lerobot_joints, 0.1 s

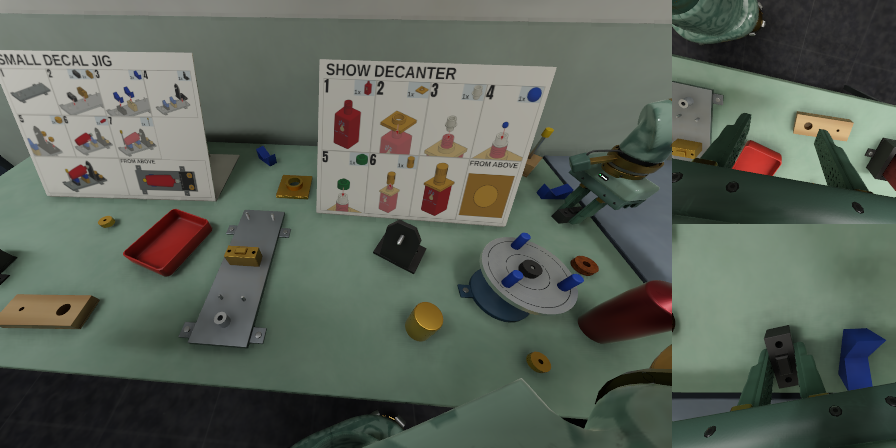R joints 127 97 -114 87 -125 104 -124, 388 -633 818, 0 0 -100, 99 -15 0, 23. L joints 145 73 -106 128 157 -126 77, 397 318 986, 0 0 -100, 38 93 0, 70. Torso joints 185. Base. Camera 211 -24 1212, 61 -19 -77, -31 -95 0
{"right_j1.pos": 126.5, "right_j2.pos": 97.4, "right_j3.pos": -113.9, "right_j4.pos": 87.1, "right_j5.pos": -125.3, "right_j6.pos": 104.2, "right_j7.pos": -123.9, "right_grip.pos": 21, "left_j1.pos": 145.5, "left_j2.pos": 73.1, "left_j3.pos": -105.8, "left_j4.pos": 127.6, "left_j5.pos": 156.9, "left_j6.pos": -125.9, "left_j7.pos": 77.3, "left_grip.pos": 64, "t1.pos": 185.4, "forward.pos": 0.0, "left.pos": 0.0, "turn_left.pos": 0.0}

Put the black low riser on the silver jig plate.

{"right_j1.pos": 126.5, "right_j2.pos": 97.5, "right_j3.pos": -110.7, "right_j4.pos": 87.6, "right_j5.pos": -127.7, "right_j6.pos": 108.6, "right_j7.pos": -125.8, "right_grip.pos": 12, "left_j1.pos": 145.5, "left_j2.pos": 73.2, "left_j3.pos": -105.8, "left_j4.pos": 127.6, "left_j5.pos": 156.9, "left_j6.pos": -125.9, "left_j7.pos": 77.3, "left_grip.pos": 64, "t1.pos": 185.5, "forward.pos": 0.0, "left.pos": 0.0, "turn_left.pos": 0.0}
